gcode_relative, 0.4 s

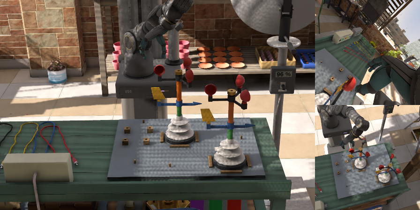R 521 95 1209, 1 2 -100, -2 -100 -2, 52, tips 13 7 104, 18 71 106, 3 71 106. Base. Camera 2282 190 1891, -89 -4 -45, -3 100 -3

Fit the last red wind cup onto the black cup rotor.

G91 G1 X-13.5 Y-27.4 Z31.1 A0.0 B0.0 C0.0 S52.0
